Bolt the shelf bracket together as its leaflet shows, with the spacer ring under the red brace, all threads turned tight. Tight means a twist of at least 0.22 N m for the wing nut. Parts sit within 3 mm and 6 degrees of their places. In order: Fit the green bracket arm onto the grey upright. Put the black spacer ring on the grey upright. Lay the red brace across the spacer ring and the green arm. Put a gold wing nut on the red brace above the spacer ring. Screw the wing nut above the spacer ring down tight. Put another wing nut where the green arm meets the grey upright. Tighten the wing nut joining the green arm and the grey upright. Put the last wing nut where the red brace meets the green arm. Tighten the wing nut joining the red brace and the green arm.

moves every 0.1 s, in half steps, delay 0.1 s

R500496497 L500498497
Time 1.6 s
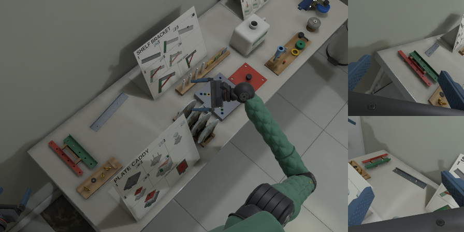C563 R551834443404529505494465593110e682881365 L381862346515533593597475493110e474907255

B500496500
B500487500
B500478500
B500478500
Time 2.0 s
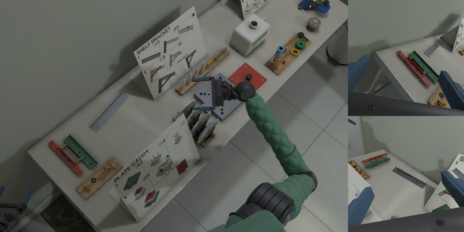C563 R555834447404529505494465593110e685881368 L385862350515533593597475493110e477907259

B500485500
hold
hold
B500498500
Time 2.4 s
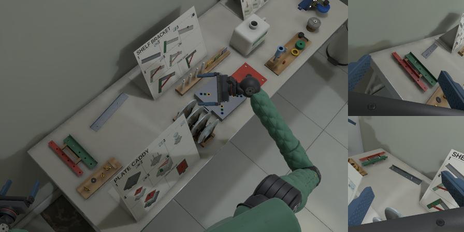C563 R557834450404529505494465594110e688881371 L387862353515533593597475493110e479907261

B500497500
B500496500
B500495500
B500494500
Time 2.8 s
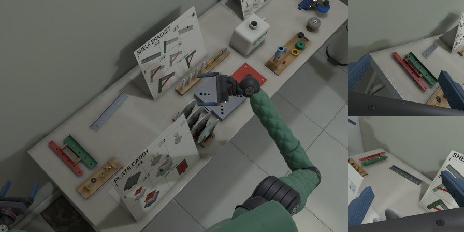C563 R559834451404529505494465594110e689881372 L388862354515533593597475493110e481907263

B500494500
B500493500
B500492500
B500492500
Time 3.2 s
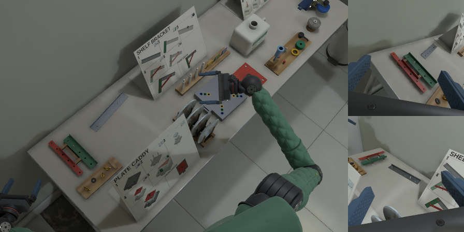C563 R560834453404529505494465593110e691881374 L390862356515533593597475493110e483907265

B500491500
B500490500
B500489500
B500489500
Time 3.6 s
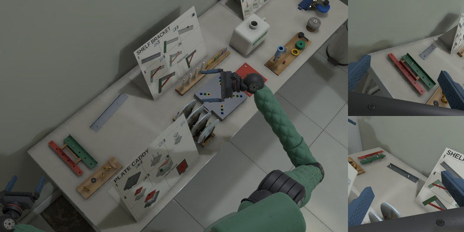C563 R563834456404529505494465594110e694881377 L393862359515533593597475493110e486907268

B500490500
B500489500
B500489500
B500489500
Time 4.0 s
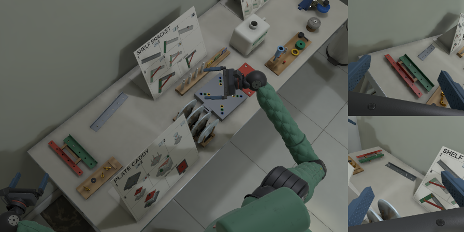C563 R566834459404529505494465594110e697881381 L396862362515533593597475493110e489907271

B500489500
B500489500
B500489500
B500489500
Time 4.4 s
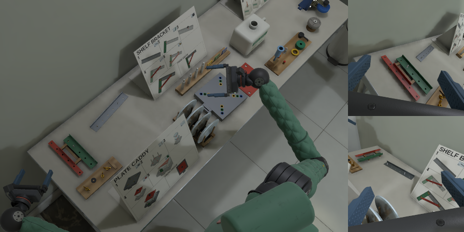C563 R570834462404529505494465594110e700881384 L399862365515533593597475493110e492907275

B500490500
B500491499
B500491499
B500492500
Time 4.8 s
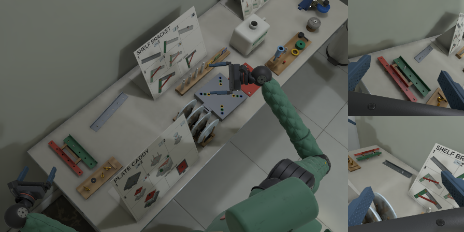C563 R573834465404529505494465594110e703881387 L402862369515533593597475493110e495907278

B500492501
B499493500
B499494500
B500495500
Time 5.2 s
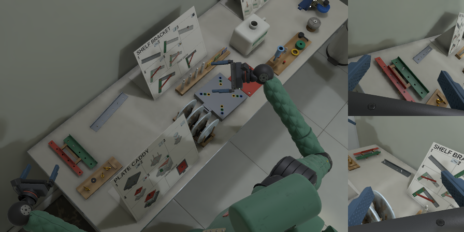C563 R575834467404529505494465594110e705881389 L404862371515533593597475493110e497907280

B500496500
B500497500
B500497500
hold
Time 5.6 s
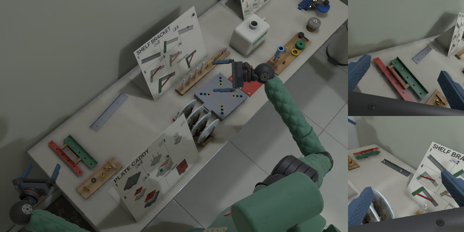C563 R576834468404529505494465593110e706881390 L405862371515533593597475493110e498907280

hold
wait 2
L500498497
hold
hold
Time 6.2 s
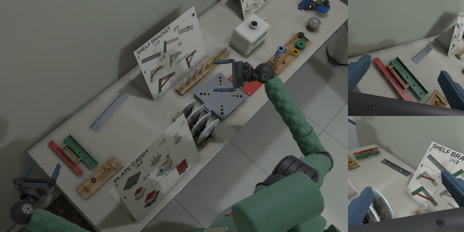C563 R576834469404529505494465594110e706881390 L405862371515533593597475493110e498907281

hold
hold
L500498500
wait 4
L500498497
hold
hold
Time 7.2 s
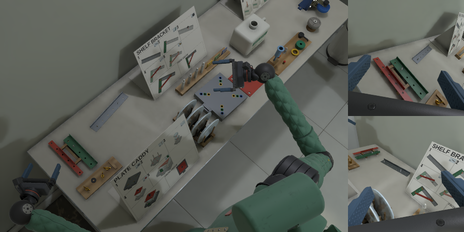C563 R576834469404529505494465594110e706881390 L405862371515533593597475493110e498907281

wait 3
L502496503501502502500
L507490512501508504500e484494499
L511484524500514510500e470490493
L517480532501520514500e457484487
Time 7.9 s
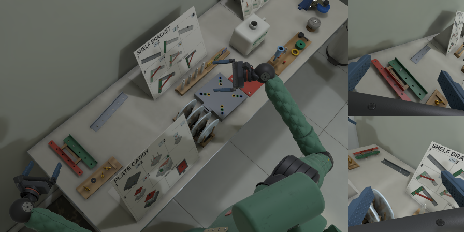C563 R576834469404529505494465594110e706881390 L407861375519533592597479488110e495906280

L499498496500500500500
L502500499
hold
hold
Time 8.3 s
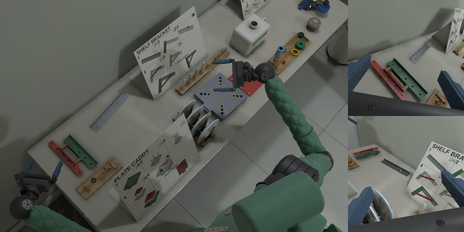C563 R576834469404529505494465594110e706881390 L407861374519533592597479488110e495906280

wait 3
L502494503501502502500
L507490512501506504500
L513484523503510508500
L518480537504514512500e479490509
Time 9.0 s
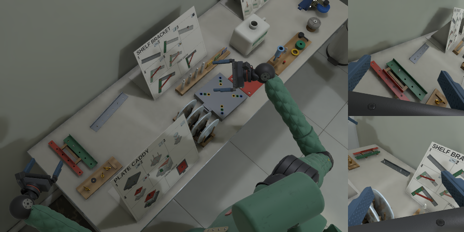C563 R576833468404529505494465593110e706881390 L408859376521533592597481485110e494905281

R497498500 L497504500500500500500
hold
hold
R498496497
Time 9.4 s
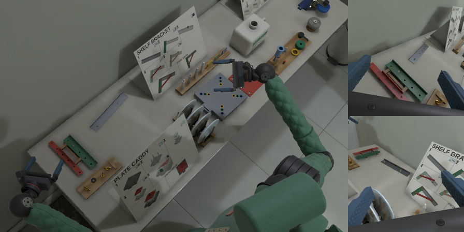C563 R576834468404529505494465594110e706881391 L408859376521534592597481485110e494905281

L499498498
L499496498
L499488498
L499482498
L496478498
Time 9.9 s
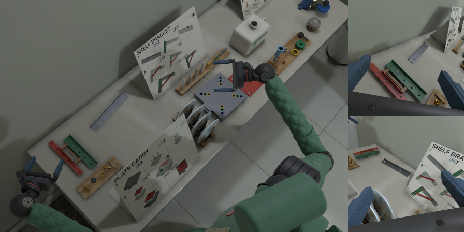C563 R576833468404529505494465594110e706881391 L408857376521533592597481485110e494905281

hold
L499516498499500498500
hold
L503516500
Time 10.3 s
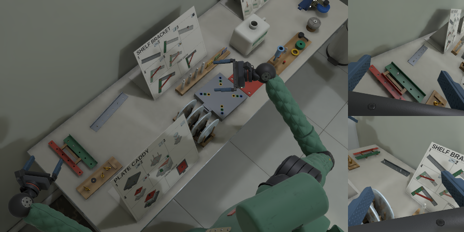C563 R576833468404529505494465594110e706881391 L408856376521533592597482485110e493904281

R496498498 L496502498500500500500
hold
L497494500
hold
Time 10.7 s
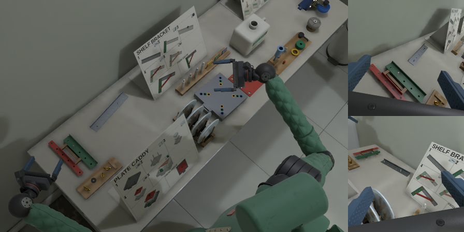C563 R576833468404529505494465594110e706881391 L408857376521533592597481485110e493905281

hold
L496502498e494500489
Le484500467
L495502496e475500448
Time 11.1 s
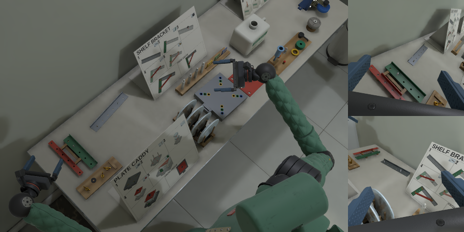C563 R576834469404529505494465594110e706881391 L407857376521533592597481485110e492905279

L499496496e469498440
hold
R500494497 L499496498
R499486498e499490498 L499488498e501488502
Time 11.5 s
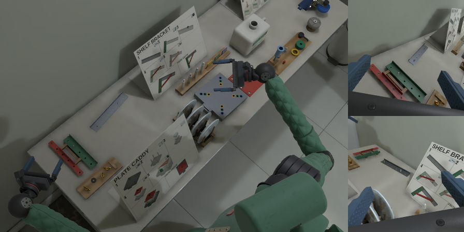C563 R576833468404529505494465594110e706881391 L407857376521533592597481485110e492905279

R498472497e499476498 L499472498e501474502
R500458497e499462498 L500456497e501460504
R506448495e500456503 L506446495e498454504
R508442494e498452507 L508440494e496452505
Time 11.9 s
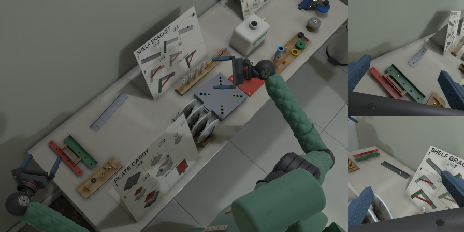C563 R575826469404529505494465594110e706874391 L406850376521533592597481485110e492898279

R506450495e498454507 L504448495e496454505
R500458497e496458505 L500458497e498456504
R498458497e496456505 L499460498e497456502
R498454497e496456508 L498458497e497454502
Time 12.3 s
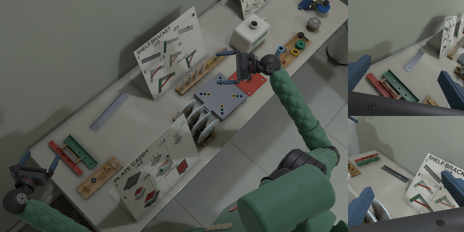C563 R576815468404529505494465594110e707864391 L407839376521533592597482485110e492889279

R500456497e496458505 L499458496e498456504
R500456497e496458505 L500456497e498456504
R502460496e495458504 L502458496e500456503
R500456497e496456505 L502456496e497454502
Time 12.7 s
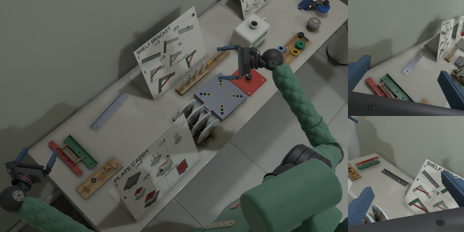C563 R576806469404529505494465594110e707856391 L407830376521533592597482485110e492880279

R500458497e495458504 L500460497e500456503
R499468496e496462501 L499470498e501458502
R499484496e496480501 L500486497e501476502
hold
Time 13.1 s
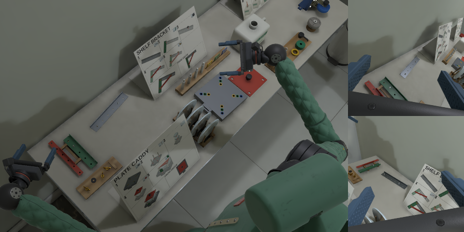C563 R576801468404529505494465594110e706848390 L407825376521533592597481485110e493872279

hold
hold
hold
hold
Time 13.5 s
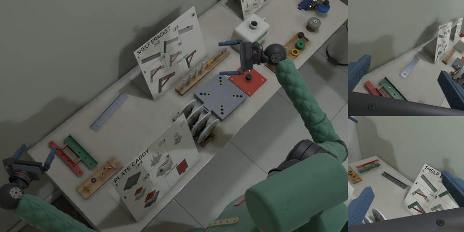C563 R576801469404529505494465594110e706849390 L407825376521533592597481485110e493873279

B500495500
L499498496 B500484500
B500473500
B500464500
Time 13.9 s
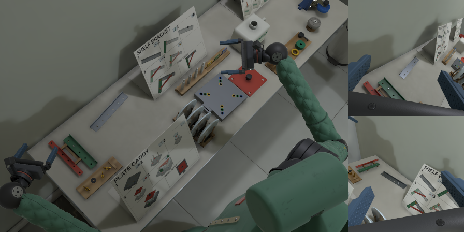C563 R579800472404529505494465593110e711849394 L410825379521533592597481485110e497873283

B500459500
B500460500
B500465500
B500474500
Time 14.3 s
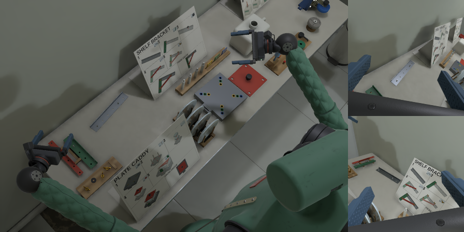C563 R592802486404529505494465594110e722849406 L424825393520534592597482485110e508873295

B500487500
hold
hold
hold
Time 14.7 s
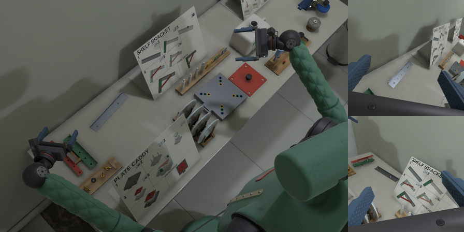C563 R593800486404529505494465593110e724848409 L424825393521533592597481485110e510873297

hold
R509502505
hold
hold
